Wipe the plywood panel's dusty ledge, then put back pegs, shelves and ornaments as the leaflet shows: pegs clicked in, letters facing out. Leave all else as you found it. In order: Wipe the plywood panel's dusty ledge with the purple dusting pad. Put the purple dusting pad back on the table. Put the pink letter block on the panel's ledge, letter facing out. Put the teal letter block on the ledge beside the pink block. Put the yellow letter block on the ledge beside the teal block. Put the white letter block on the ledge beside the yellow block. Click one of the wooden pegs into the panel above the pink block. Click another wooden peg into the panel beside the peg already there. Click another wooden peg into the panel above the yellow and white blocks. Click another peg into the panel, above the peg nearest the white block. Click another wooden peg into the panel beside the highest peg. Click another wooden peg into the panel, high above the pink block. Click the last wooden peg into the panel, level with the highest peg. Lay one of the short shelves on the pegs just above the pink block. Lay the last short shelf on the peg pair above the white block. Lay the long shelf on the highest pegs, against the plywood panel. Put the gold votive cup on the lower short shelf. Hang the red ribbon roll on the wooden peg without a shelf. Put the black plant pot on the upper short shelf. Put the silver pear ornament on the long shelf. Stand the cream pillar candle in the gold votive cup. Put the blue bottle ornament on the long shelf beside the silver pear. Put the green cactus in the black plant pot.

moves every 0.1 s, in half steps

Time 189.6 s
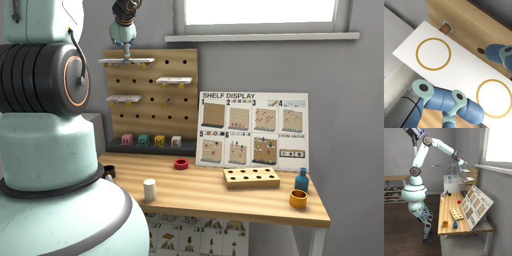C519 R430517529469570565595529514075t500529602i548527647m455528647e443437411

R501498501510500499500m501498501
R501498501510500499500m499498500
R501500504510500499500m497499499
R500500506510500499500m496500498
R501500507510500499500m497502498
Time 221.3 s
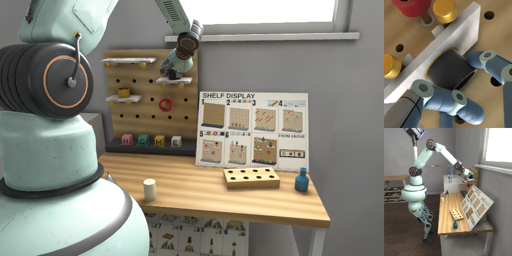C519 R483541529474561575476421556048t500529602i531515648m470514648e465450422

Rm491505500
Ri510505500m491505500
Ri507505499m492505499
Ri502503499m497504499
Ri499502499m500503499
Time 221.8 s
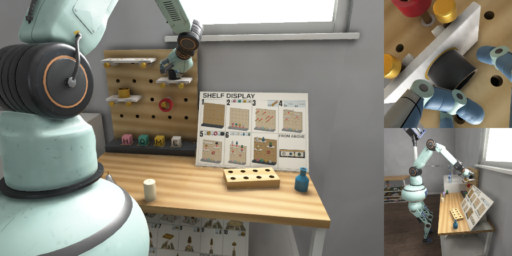C519 R483541529474561575476421556065t500528603i541522648m459521647e465450422

hold
Ri499500499
hold
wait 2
R505486487
R510468475
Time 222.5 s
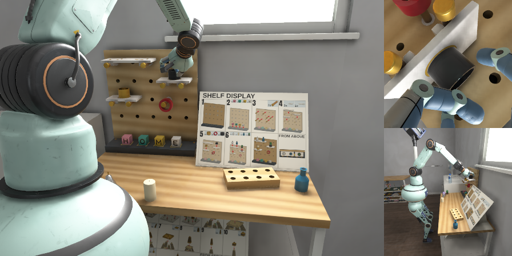C519 R483539527474561575476421556063t500528602i539522647m461522647e465449421

R513458467
R510462461
R501488445496490496500
R487524430493480493500
R470560427492472491500
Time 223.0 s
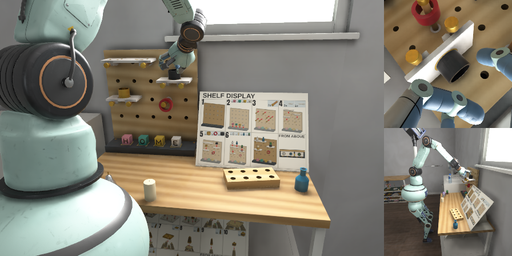C519 R483537513470564571468423556064t500529602i539522647m461522647e464442413

R456586429492468491500
R447596434495468494500
R443598433494470497500
R448596431493474495500
R451596429492478497500
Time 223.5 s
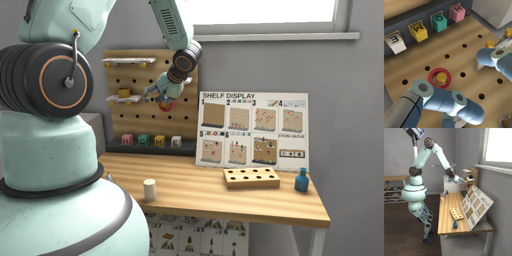C519 R468563494456570557450428549064t500529602i539522647m461522647e467447417

R452594424492480497500
R454592420492480497500
R454588415492480497500
R451582412492480497500
R449574409492480497500
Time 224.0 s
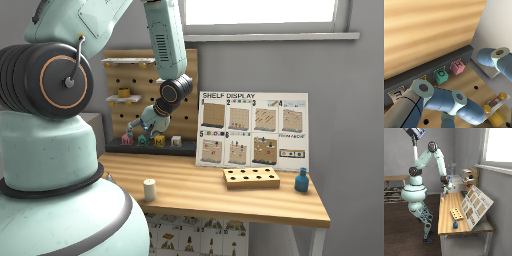C519 R455587470449574543440433543064t500529602i539522647m461522647e472456425

R446570403492478497500
R446566400490480498500
R449564403490484498500
R455564419493492495500
R464564438493502493500
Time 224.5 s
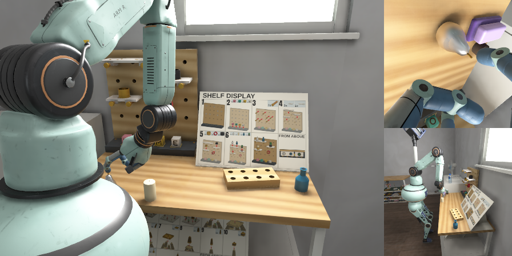C519 R441605446446578532433438540063t500528603i539522647m461522647e475468434

R477550467496506493500
R489534488500506494500
hold
R500504500499502499500
hold
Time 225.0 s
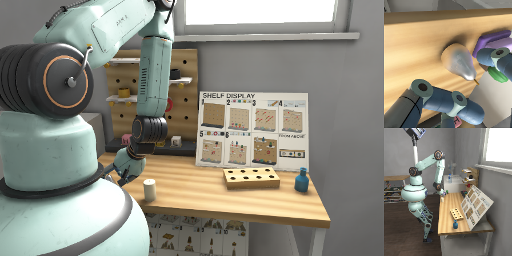C519 R439611443450580533432440543064t500529602i539522647m461522647e475476439

hold
R493512507
R484526512
R480532513
R480532513
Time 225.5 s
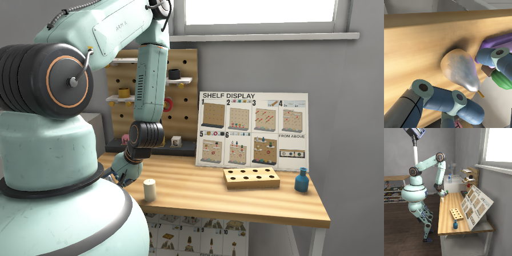C519 R436617445450580532432440543064t500529602i539522647m461522647e472480442

R480532513
R483528511
R490516507
hold
hold
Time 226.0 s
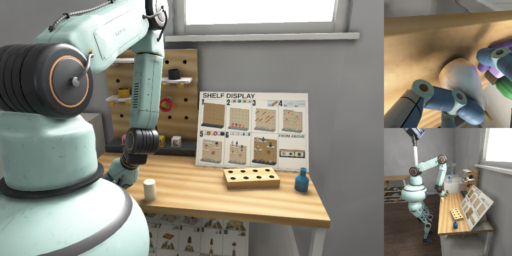C519 R433621447450580533432440543064t500529602i539522647m461522647e469486446

hold
Ri493496501m508496501
Rm507496501
Ri493496501m507496501
Ri492496500m508496500
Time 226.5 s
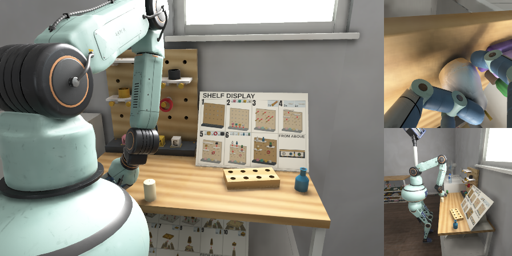C519 R433621447450580533432440543053t500529602i533518648m468518648e469486446

Ri492496500m508495500
Ri492496499m508495499
Ri491496499m509495498
Rm509496498
hold
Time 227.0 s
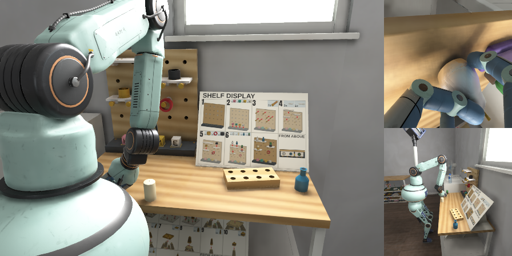C519 R433621447450580533432440543048t500529602i530516649m471515648e469486446

Rt500499501
Rm509498498
hold
R500498500
R500480500
R501462501
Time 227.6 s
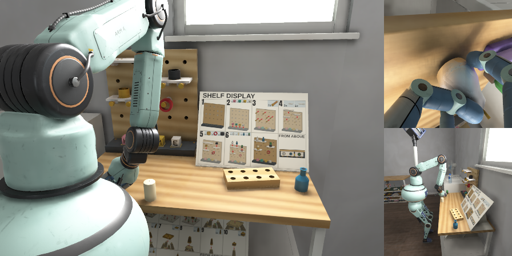C519 R433620447450580533432440543047t500528603i530515649m471515648e469484446

R509452513500506497500
R520450533500514494500
R537456564499526490500
R551464591498538486500i491499498
R554462606499546484500t500501499
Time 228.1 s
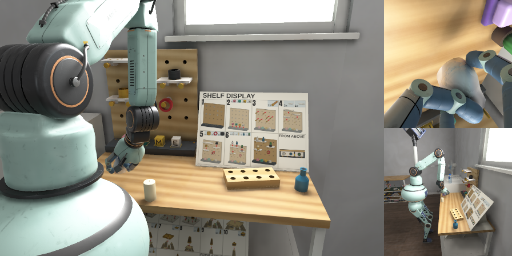C519 R441608460463584540437446556047t500528603i530515649m471515648e463468439

R551454608502548487500
R545444605503548492500
R540436602506550495500
R530424600506548495500
R520414593504544496500
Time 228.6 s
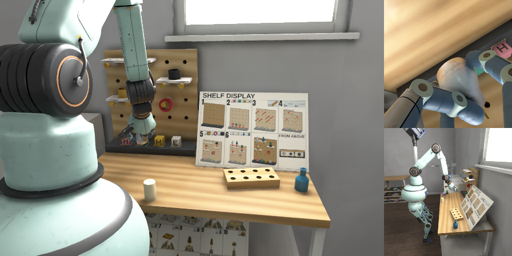C519 R453592489491585553464448577047t500529602i530515649m471515648e453456432

R508404585503540500500
R494396576501536501500
R475392561498526504500
R458388549495520507500
R448390535493512510500
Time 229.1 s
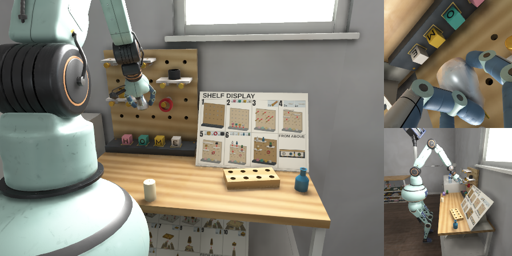C519 R450564508504585553489448585047t500529602i530515649m471515648e443443420

R437390526491504511500
R427392518492498512500
R424394512495494513500
R427394513497492514500
R430392516499490514500
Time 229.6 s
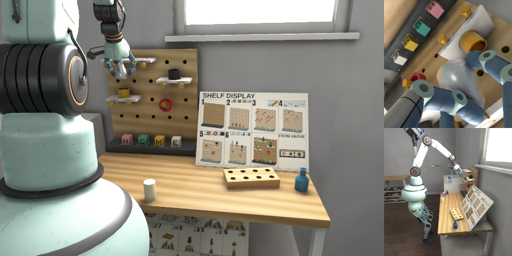C519 R431535512494588547494452588047t500529602i530515649m471515648e438435408

R438396527505488512500
R450406546511490506500
R473440577517494498500
R499480596522498491500
R511506585517498489500
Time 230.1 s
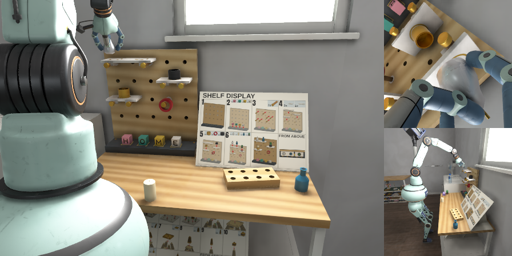C519 R421515528489582556489443581047t500529602i530515649m471515648e436437411

R512516557513500491500
R509512527
hold
hold
hold
